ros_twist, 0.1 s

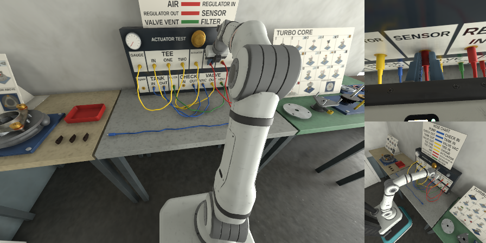R 728 -128 1039, 69 0 -72, 0 -100 0, 12. Base. Camera 5 138 1278, 72 -10 -69, -14 -99 0

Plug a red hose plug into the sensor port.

twist: {linear: {x: -0.003, y: 0.000, z: -0.002}, angular: {x: 0.00, y: 0.00, z: 0.00}}
gripper: {position: 0.000}
cmd_vel: {linear: {x: 0.000, y: 0.000}, angular: {z: 0.00}}
